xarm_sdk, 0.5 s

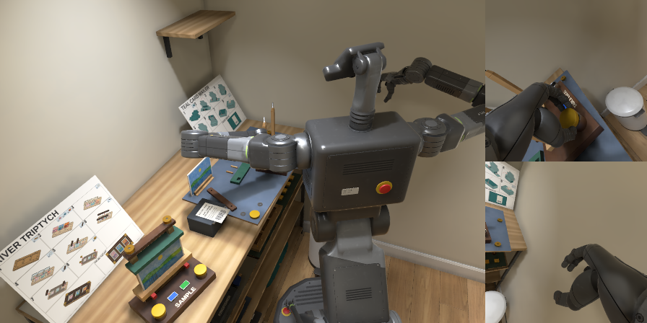R 460 -290 1177, 26 5 -97, 94 20 26, 46, tips 15 16 124, 24 77 125, 7 78 126, -10 40 66, -21 39 60. L 428 148 932, 14 -12 -98, -76 62 -19, 35, tips 14 -22 124, 24 -71 125, 6 -73 125, -10 -43 56, -22 -42 51. Base. Camera -827 375 1860, 80 -3 -59, -9 -99 -7
right.set_servo_cartesian([460.0, -289.9, 1177.2, 164.9, 0.0, 102.0])
right.set_gripper_position(409)
right.move_thumb(14.6, 16.1, 124.4)
right.move_index(23.7, 76.8, 125.1)
right.move_middle(6.6, 77.6, 125.5)
right.move_ring(-9.9, 40.2, 65.9)
right.move_little(-21.0, 39.0, 59.7)
left.set_servo_cartesian([428.2, 148.2, 932.4, -169.2, -0.1, -129.4])
left.set_gripper_position(306)
left.move_thumb(13.7, -22.4, 123.9)
left.move_index(24.0, -70.8, 125.0)
left.move_middle(5.6, -73.2, 125.1)
left.move_ring(-10.1, -42.7, 56.2)
left.move_little(-21.9, -42.1, 51.0)
base.move(0.0, 0.0, 0.0)

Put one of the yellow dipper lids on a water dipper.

right.set_servo_cartesian([460.0, -289.8, 1177.2, 164.9, 0.1, 102.0])
right.set_gripper_position(410)
right.move_thumb(14.7, 16.0, 124.4)
right.move_middle(6.6, 77.7, 125.5)
right.move_ring(-9.9, 40.2, 65.5)
right.move_little(-21.6, 39.1, 59.3)
left.set_servo_cartesian([430.8, 145.6, 922.0, -169.2, 0.5, -129.4])
left.set_gripper_position(173)
left.move_thumb(15.0, -37.6, 120.8)
left.move_index(22.5, -64.5, 123.8)
left.move_middle(6.3, -64.0, 122.9)
left.move_ring(-10.5, -42.2, 56.0)
left.move_little(-21.2, -41.2, 51.6)
